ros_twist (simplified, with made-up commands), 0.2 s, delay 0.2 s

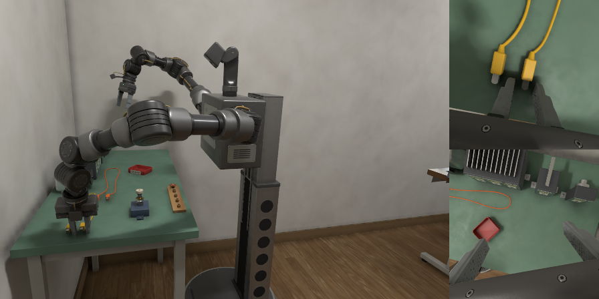R 500 -477 1178, 26 12 -96, 42 -91 0, 110. L 610 278 864, 0 -26 -97, -100 -1 0, 28. Base. Camera 434 1203 1362, -29 -93 -25, -96 28 5

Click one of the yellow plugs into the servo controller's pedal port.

right_twist: {linear: {x: 0.000, y: 0.000, z: 0.000}, angular: {x: 0.00, y: 0.00, z: 0.00}}
right_gripper: {position: 0.110}
left_twist: {linear: {x: 0.000, y: 0.000, z: 0.000}, angular: {x: 0.00, y: 0.00, z: 0.00}}
left_gripper: {position: 0.002}
cmd_vel: {linear: {x: 0.000, y: 0.000}, angular: {z: 0.00}}
